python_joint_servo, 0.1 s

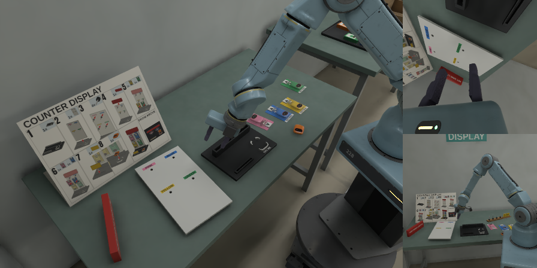R joints 40 43 19 110 -39 12 -46, 563 -221 152, 35 -5 -94, -71 64 -30, 45. Torso joints 529. Base. Camera 897 359 850, -29 -65 -70, -91 41 0
arm.servo_j([0.697, 0.752, 0.337, 1.928, -0.689, 0.209, -0.799])
arm.gripper.move(0.045)
torso.move(0.529)
base.move(0.000, 0.000, 0.000)

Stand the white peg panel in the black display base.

arm.servo_j([0.690, 0.793, 0.301, 1.918, -0.740, 0.070, -0.833])
